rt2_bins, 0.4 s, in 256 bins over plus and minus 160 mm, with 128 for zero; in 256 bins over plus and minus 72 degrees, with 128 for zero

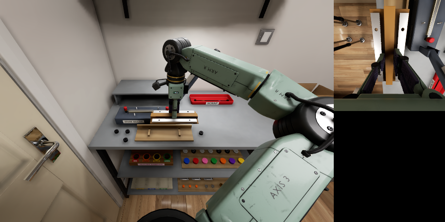R 654 -28 175, -1 0 -100, 100 0 -1, 21. Base. Head 0 38. Camera 242 0 509, 78 1 -62, 1 -100 0

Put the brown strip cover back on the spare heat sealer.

0 179 181 128 128 128 128 222 128 128 128 128 128
